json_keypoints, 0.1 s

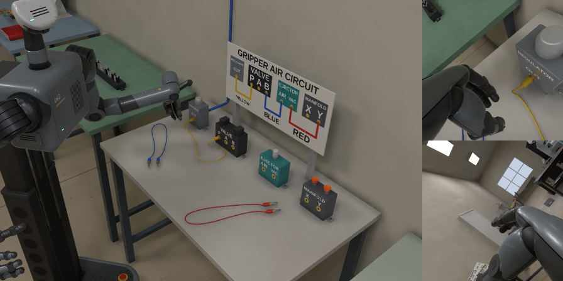R 252 -544 1264, 87 45 17, 43 -89 14, 96, tips 17 -13 122, 29 106 123, 6 107 125, -18 107 121. L 337 554 952, 33 -18 -93, 60 -71 35, 27, tips 17 -25 124, 25 -68 125, 6 -68 125, -13 -41 66. Base. Camera 836 -1138 2059, -16 80 -58, 98 20 1
{"right": {"points": [147.3, -598.7, 1242.8, 226.9, -492.6, 1255.3, 277.3, -595.7, 1271.8], "thumb": [16.8, -12.7, 121.9], "index": [29.1, 105.9, 123.5], "middle": [5.6, 107.0, 124.6], "ring": [-18.0, 106.8, 121.1]}, "left": {"points": [297.5, 576.2, 1063.0, 351.2, 537.8, 960.1, 323.1, 571.1, 943.5], "thumb": [17.0, -25.1, 123.7], "index": [25.4, -68.1, 124.8], "middle": [5.6, -68.3, 124.7], "ring": [-13.1, -40.5, 66.3]}, "base": [0.0, 0.0, 0.000]}

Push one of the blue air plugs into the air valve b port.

{"right": {"points": [147.2, -598.6, 1242.8, 226.8, -492.5, 1255.4, 277.2, -595.6, 1271.9]}, "left": {"points": [289.6, 533.6, 1073.0, 337.3, 498.7, 965.9, 318.1, 539.5, 954.2], "thumb": [17.2, -25.2, 124.0], "index": [25.6, -68.5, 124.7], "middle": [5.6, -68.6, 124.6], "ring": [-13.3, -40.8, 66.6]}}
